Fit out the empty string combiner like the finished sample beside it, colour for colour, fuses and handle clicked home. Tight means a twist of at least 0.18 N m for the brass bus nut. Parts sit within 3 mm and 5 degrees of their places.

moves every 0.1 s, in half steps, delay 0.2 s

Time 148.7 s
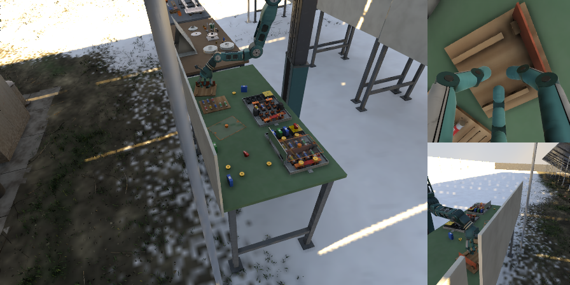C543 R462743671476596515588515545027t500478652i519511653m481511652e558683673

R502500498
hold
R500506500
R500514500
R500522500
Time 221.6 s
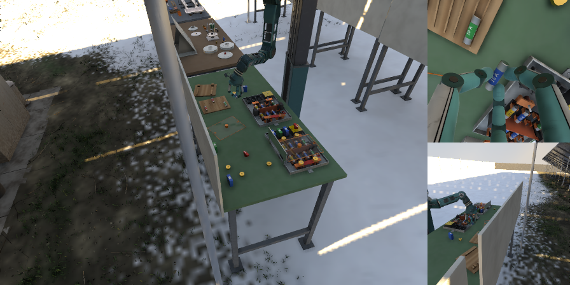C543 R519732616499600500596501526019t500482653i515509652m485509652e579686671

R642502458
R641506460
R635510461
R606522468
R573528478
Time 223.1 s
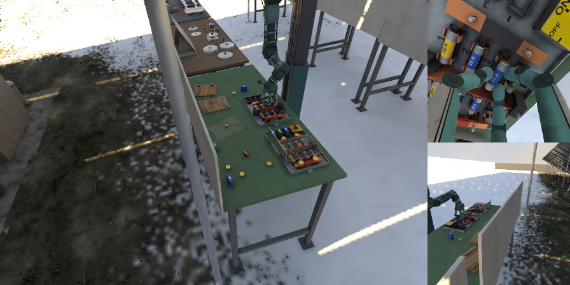C543 R572742601499600503597500524019t500482653i515509652m485509652e582686669

hold
hold
Rt500502498i499500499m499500500
Rt500499499i502501500m498501501
Rt500497499i503502500m497502501
hold
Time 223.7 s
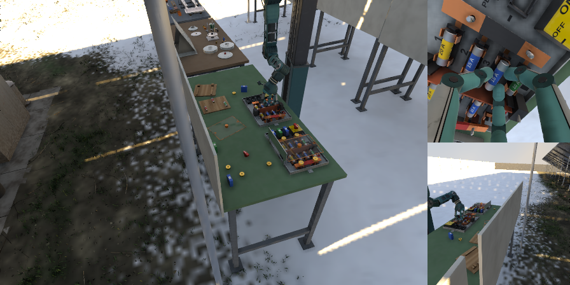C543 R572743601499600503597500524019t500481653i515509652m485509651e582686669

Rm496502501
R500498500m496502501
R496490498
R490482497498500500500
R482482496496500498500m500500501
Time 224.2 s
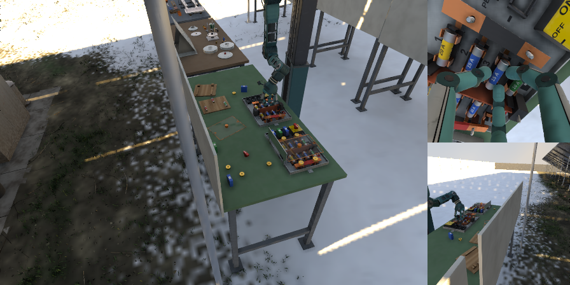C543 R572743601499600503597500524025t500479652i518510652m482510652e582686669

R478490500494500497500m501500500
R484498498
R494504499
R500512500
R502518500
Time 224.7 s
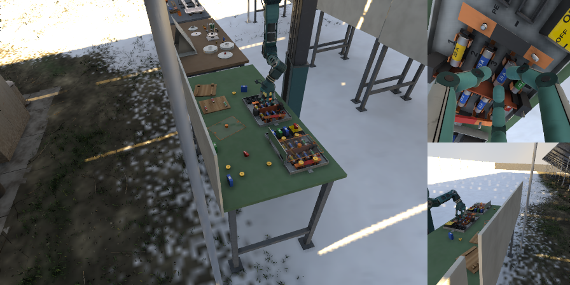C543 R569740600501600499597499525026t500479652i518510652m481511653e581686671

R500520500
R500524502
R500520502i503502502
R500512502m498501502
R500500502i504502503
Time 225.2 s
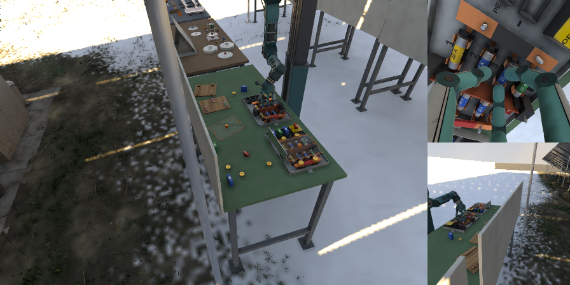C543 R569743600501600499597499525023t500479652i516509651m483510651e581686670

R500484502m497502502
R500470502i504502503m497502502
R500462502i501500500m499500500
R500474502i499499499
Rm501499499
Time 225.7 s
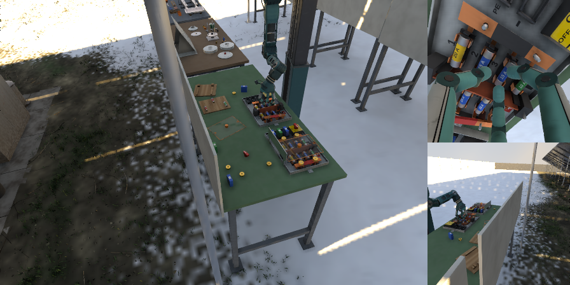C543 R569740600501600500597499525028t500479652i520511654m481511653e581686671

hold
hold
hold
R473488507t500498500i501501500m498501500
R442478516
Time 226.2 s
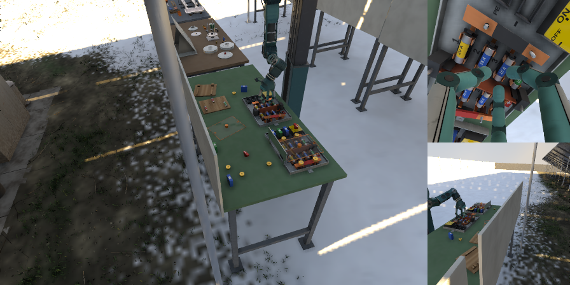C543 R568737600501600500597499525026t500479652i519511653m481511652e581686670

R404480527
R380490533
R363496537
R361498537502498502500
R361500537
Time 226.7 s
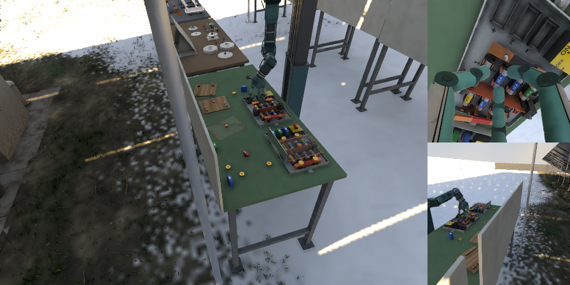C543 R551733605501600500597499525030t500477652i520511653m480512652e581686673

R361502535
R363510535
R371520534500498502500
R405536525
R442544516
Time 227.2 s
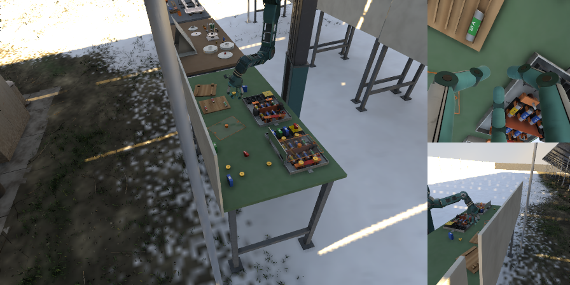C543 R515734614501600500597499525030t500477652i520511653m480512652e575685667

R475532505
hold
hold
R500500500500500502500
hold
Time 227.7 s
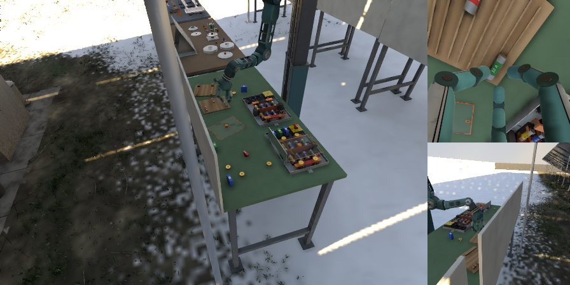C543 R501741618501600500597499526030t500477652i520511653m480512652e569684664

hold
R500516500
R500534500
R500540500
R500532500
